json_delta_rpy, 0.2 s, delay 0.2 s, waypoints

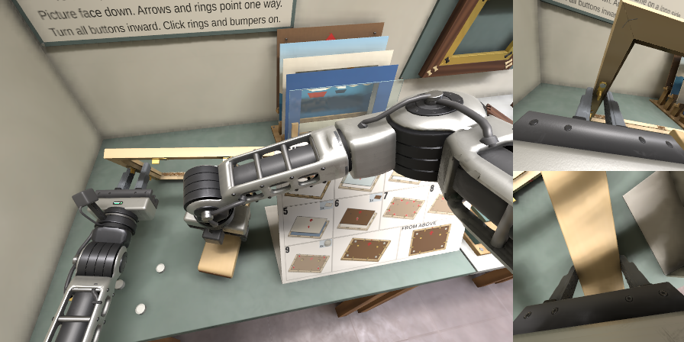R 337 94 53, 16 -1 -99, -11 -99 0, 71. L 438 305 129, 99 11 0, 11 -99 0, 21. Base. Head 5 50. Camera 117 7 533, 64 6 -77, 9 -100 0

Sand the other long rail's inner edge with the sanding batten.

{"right": {"position": {"x": -61.8, "y": -15.5, "z": 12.8}, "rotation": {"roll": 0.2, "pitch": 4.1, "yaw": 24.7}, "grip": 0.56}, "left": {"position": {"x": 0.1, "y": -0.2, "z": 1.9}, "rotation": {"roll": -1.1, "pitch": 4.0, "yaw": 0.0}, "grip": 0.00}, "head": {"pan": -0.4, "tilt": -0.3}}
